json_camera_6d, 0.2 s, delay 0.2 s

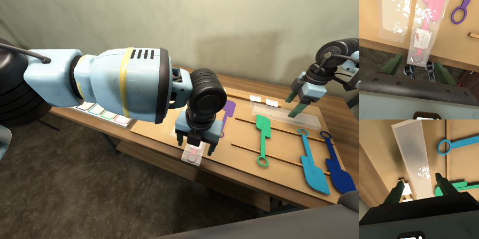R 447 -51 528, 0 66 76, -36 70 -61, 82. L 48 84 413, 0 66 75, 94 26 -23, 85. Base. Head -8 49. Camera 436, 0 -66 -75
{"right": {"position": [0.447, -0.051, 0.528], "rotation": [0.932, 0.277, -0.235, -0.363, 0.703, -0.612], "gripper": 0.082}, "left": {"position": [0.048, 0.084, 0.413], "rotation": [0.352, -0.704, 0.617, 0.936, 0.264, -0.232], "gripper": 0.085}, "base": [0.000, 0.000, 0.000], "head": [-0.141, 0.854]}

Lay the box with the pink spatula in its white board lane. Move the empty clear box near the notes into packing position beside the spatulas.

{"right": {"position": [0.448, -0.029, 0.551], "rotation": [0.932, 0.277, -0.235, -0.363, 0.703, -0.611], "gripper": 0.074}, "left": {"position": [0.048, 0.103, 0.436], "rotation": [0.352, -0.704, 0.617, 0.936, 0.263, -0.234], "gripper": 0.073}, "base": [0.000, 0.000, 0.000], "head": [-0.141, 0.855]}
